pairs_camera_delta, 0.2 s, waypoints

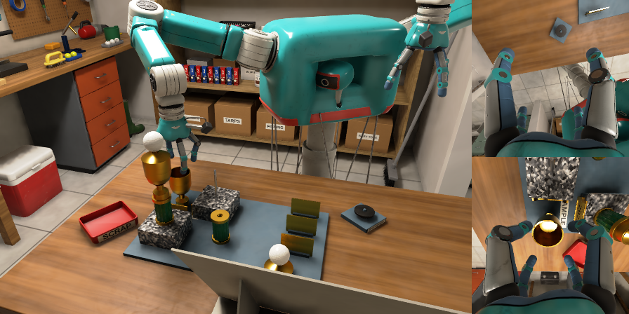R -151 12 902, 1 87 49, -88 24 -41, 74, tips 0 -44 123, 43 0 123, 0 43 123, -43 0 123. L 403 -168 784, 2 88 48, -96 15 -23, 126, tips 0 73 123, 73 0 123, 0 -73 123, -73 0 123. Camera 586, -2 -88 -48

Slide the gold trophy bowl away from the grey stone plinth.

R: position x=+1 y=+4 z=+2 rotation rx=+0.0 ry=+0.0 rz=+0.1 grip=+1 thumb thumb_x=+0 thumb_y=+0 thumb_z=+0 index index_x=+0 index_y=+0 index_z=+0 middle middle_x=+0 middle_y=+0 middle_z=+0 ring ring_x=+0 ring_y=+0 ring_z=+0 | L: position x=+0 y=+0 z=+0 rotation rx=+0.0 ry=+0.1 rz=+0.0
